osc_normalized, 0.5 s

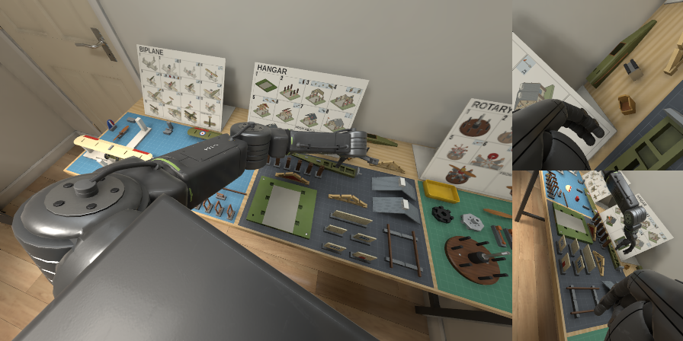R 300 -449 1043, 0 0 -100, 50 86 0, 28, tips 12 12 105, 13 67 105, 5 37 62, -9 34 55, -18 33 50. L 643 -1 866, 0 0 -100, -98 -17 0, 52, tips 12 -7 105, 20 -71 105, 5 -72 105, -8 -34 56, -18 -33 50. Base. Head 32 56. Camera 113 35 1429, 47 30 -83, 54 -84 0

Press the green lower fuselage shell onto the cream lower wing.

[0.000, 0.000, 0.000, 0.000, 0.000, 0.000, 0.31, 0.000, 0.000, 0.000, 0.000, 0.000, 0.000, 0.000, 0.000, 0.000, 0.000, 0.000, 0.000, 0.000, 0.000, 0.000, 0.001, -0.004, -0.009, 0.000, 0.000, 0.000, -0.28, 0.000, 0.000, 0.000, 0.000, 0.000, 0.000, 0.000, 0.000, 0.000, 0.000, 0.000, 0.000, 0.000, 0.000, 0.000, 0.000, 0.000, 0.000, 0.000, 0.000]
